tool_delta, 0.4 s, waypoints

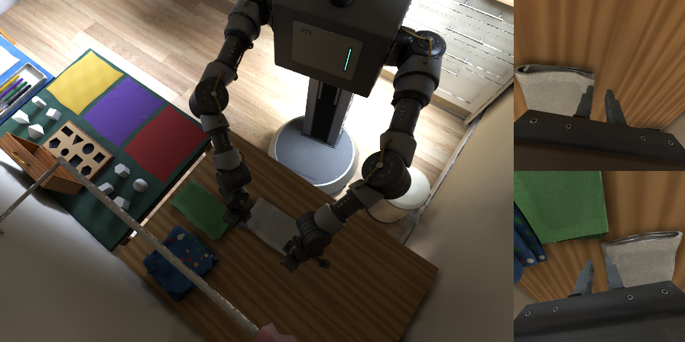R -145 1110 242, -1 97 -25, 60 20 78, 22. L 25 1109 114, -23 97 -7, -60 -20 -77, 22. Base. Camera 1949, -7 93 37, 100 8 0

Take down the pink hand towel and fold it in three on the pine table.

R494496451520493497500 L494503451480493503500 B500500500
